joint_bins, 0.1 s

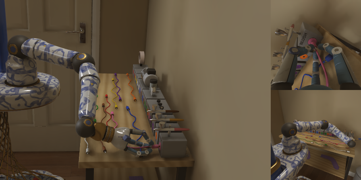R joints 24 91 -58 72 -28 -84 -119, 612 -447 32, 95 0 -32, -32 1 -95, 15, tips 0 -14 147, 14 7 147, -14 8 147. Torso joints 528. Base. Camera 405 -1501 660, 13 93 -35, 99 -11 6

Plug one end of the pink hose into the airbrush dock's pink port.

128 128 128 128 128 128 128 0 128 135 124 120 124 122 136 123 122 128 128 128 128
